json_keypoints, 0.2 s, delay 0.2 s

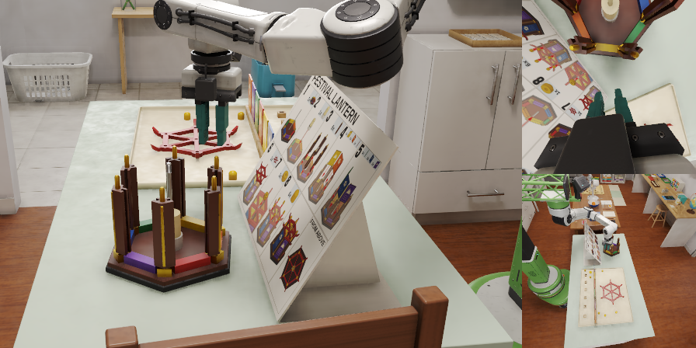R 680 12 166, -1 0 -100, 93 -36 -1, 22. Base. Camera 768 1096 557, -15 -91 -39, -99 15 2
{"arm": {"points": [680.9, 12.2, 285.5, 660.1, 20.0, 165.7, 699.6, 4.9, 165.3]}, "base": [0.0, 0.0, 0.000]}

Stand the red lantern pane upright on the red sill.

{"arm": {"points": [678.4, -31.9, 283.1, 661.4, -18.8, 163.2, 694.2, -45.5, 163.1]}, "base": [0.0, 0.1, 0.000]}
